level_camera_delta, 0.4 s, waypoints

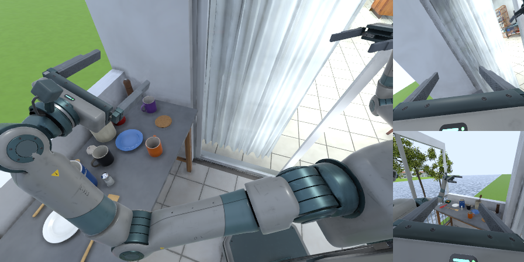R 511 256 588, -96 7 -28, -26 19 95, 128. L -187 245 393, 34 8 94, 85 39 -35, 128. Base. Camera 1693, 1 77 63, 100 -1 0

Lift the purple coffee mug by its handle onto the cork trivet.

R498500499 L498500499500500500500 B510603439
